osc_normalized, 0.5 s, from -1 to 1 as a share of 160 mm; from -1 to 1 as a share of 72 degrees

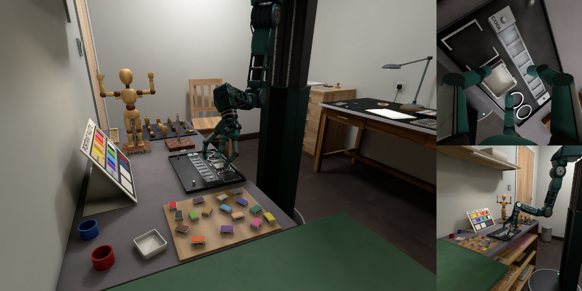R 464 123 846, 36 -12 -93, 16 -97 18, 72, tips 0 -44 152, 39 22 152, -39 22 153. Base. Camera 981 732 1215, -61 -71 -37, -76 65 -1

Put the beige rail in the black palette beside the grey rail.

[-0.014, 0.032, 0.320, -0.004, 0.000, 0.021, 0.17, 0.000, 0.045, 0.000, -0.023, -0.012, -0.001, 0.037, -0.022, 0.000, 0.000, 0.000, 0.000]
